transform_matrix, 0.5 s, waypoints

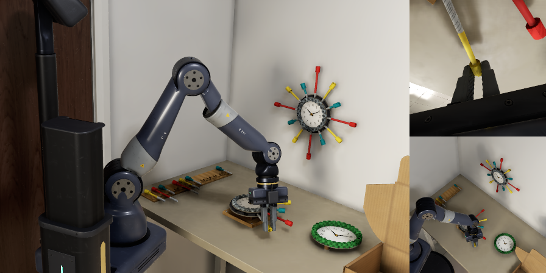R 250 -399 848, -25 -19 -95, 61 -79 0, 14. Camera -1163 -767 1607, 88 37 -31, 40 -92 4
matrix: 0.750 0.613 -0.249 0.250 0.584 -0.790 -0.187 -0.399 -0.311 -0.005 -0.950 0.848; gripper: 0.014

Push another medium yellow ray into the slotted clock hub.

matrix: 0.750 0.613 -0.249 0.258 0.584 -0.790 -0.187 -0.392 -0.311 -0.005 -0.950 0.842; gripper: 0.010
